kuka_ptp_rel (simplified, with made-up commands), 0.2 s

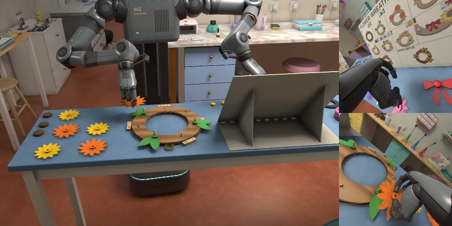R joints 21 48 -46 130 14 -86 68, 500 -133 72, 1 0 -100, 100 -8 1, 7, tips 17 29 107, 25 61 109, 6 45 64, -14 42 57. L joints 22 90 -46 125 36 -68 94, 524 378 87, 0 0 -100, -82 -58 0, 12, tips 17 -26 107, 26 -66 109, 6 -43 75, -13 -41 67. Torso joints 611. Base. Camera 1541 -133 603, -86 13 -49, 16 99 -2

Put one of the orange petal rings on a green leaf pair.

R: PTP_REL {A1 4.54, A2 -4.60, A3 -2.67, A4 -3.09, A5 -0.47, A6 -2.82, A7 1.10}
R: GRIP(0.0)
L: PTP_REL {A1 0.03, A2 0.16, A3 0.09, A4 0.21, A5 0.11, A6 -0.11, A7 0.05}
L: GRIP(12.3)
SET_torso({t1 -0.8})
